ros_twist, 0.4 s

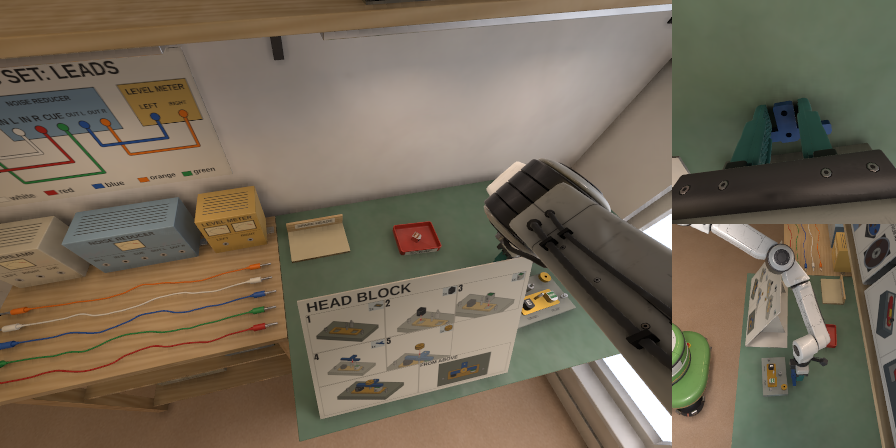R 753 -361 13, 0 0 -100, 6 -100 0, 31. Base. Camera 514 178 680, 58 -14 -80, -24 -97 0

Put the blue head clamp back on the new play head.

twist: {linear: {x: -0.001, y: 0.000, z: 0.002}, angular: {x: 0.00, y: 0.00, z: 0.00}}
gripper: {position: 0.013}
cmd_vel: {linear: {x: 0.000, y: 0.000}, angular: {z: 0.000}}
